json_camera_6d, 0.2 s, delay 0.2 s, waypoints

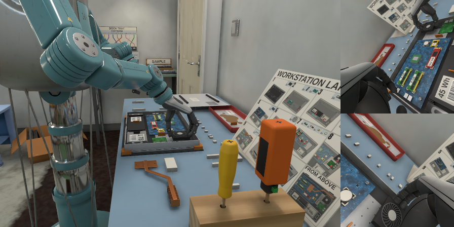R 35 67 801, 0 96 29, 99 -5 16, 53, tips 15 12 124, 21 80 125, 4 80 125. L -123 -83 1057, -1 95 30, -96 -9 26, 17, tips 17 -24 106, 17 -69 108, 6 -43 75. Base. Camera 348, 0 -95 -30
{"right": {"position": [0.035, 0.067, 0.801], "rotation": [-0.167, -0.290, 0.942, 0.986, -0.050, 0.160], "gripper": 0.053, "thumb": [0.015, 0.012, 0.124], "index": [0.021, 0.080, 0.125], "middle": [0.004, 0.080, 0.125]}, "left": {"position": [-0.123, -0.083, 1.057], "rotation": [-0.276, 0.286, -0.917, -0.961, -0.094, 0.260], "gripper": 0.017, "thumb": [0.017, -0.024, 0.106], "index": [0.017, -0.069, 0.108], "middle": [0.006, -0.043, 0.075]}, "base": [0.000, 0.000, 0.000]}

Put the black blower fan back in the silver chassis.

{"right": {"position": [0.034, 0.078, 0.805], "rotation": [-0.167, -0.290, 0.942, 0.986, -0.050, 0.160], "gripper": 0.039, "thumb": [0.016, 0.029, 0.122], "index": [0.021, 0.069, 0.124], "middle": [0.004, 0.074, 0.124]}, "left": {"position": [-0.123, -0.083, 1.058], "rotation": [-0.276, 0.286, -0.917, -0.961, -0.094, 0.260], "gripper": 0.017, "thumb": [0.017, -0.024, 0.106], "index": [0.017, -0.069, 0.107], "middle": [0.006, -0.043, 0.075]}, "base": [0.000, 0.000, 0.000]}
